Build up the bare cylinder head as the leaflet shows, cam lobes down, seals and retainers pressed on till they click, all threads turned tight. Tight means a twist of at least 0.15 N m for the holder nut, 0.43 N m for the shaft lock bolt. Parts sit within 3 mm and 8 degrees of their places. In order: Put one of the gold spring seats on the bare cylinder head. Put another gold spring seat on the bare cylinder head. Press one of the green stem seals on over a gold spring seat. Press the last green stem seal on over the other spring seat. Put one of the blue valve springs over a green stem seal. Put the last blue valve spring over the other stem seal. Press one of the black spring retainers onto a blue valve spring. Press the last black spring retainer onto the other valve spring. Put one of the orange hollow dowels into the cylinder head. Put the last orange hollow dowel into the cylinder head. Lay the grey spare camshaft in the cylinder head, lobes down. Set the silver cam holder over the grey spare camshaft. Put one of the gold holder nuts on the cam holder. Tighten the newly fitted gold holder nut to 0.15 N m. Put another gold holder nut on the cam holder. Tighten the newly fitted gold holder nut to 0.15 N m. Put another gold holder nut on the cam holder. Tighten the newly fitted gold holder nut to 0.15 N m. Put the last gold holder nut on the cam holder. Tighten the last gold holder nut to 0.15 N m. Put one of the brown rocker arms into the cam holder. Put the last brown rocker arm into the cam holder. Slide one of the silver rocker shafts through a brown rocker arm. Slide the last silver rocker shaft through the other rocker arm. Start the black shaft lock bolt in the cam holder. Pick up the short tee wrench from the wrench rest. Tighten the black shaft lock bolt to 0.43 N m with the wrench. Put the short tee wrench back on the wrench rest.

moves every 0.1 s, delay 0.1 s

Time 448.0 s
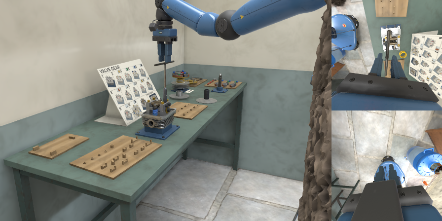C517 R691600608500600500599500488016e684559531 L496540559500600502424498565026e551504503

L509499495513476502500
L510500494517469504500
L511500492520465506500
L511499491520463508500
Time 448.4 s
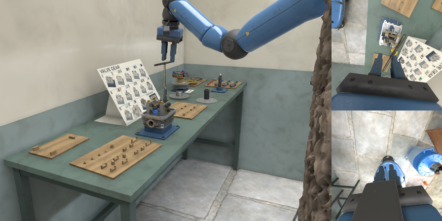C517 R691600608500600500599500488016e684559531 L500540556490597523405484528026e555519496

L509500492518464509500
L507504494516467509500
L502513497518472505500
L498523502522476501500
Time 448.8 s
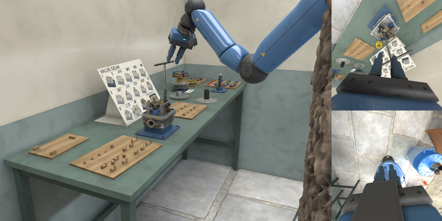C517 R692599608500600500599500488016e684559531 L504541553462585536408472471026e568537487

L495529504524478500500
L493530505525480501500
L493528504524482503500
L494526504522483505500
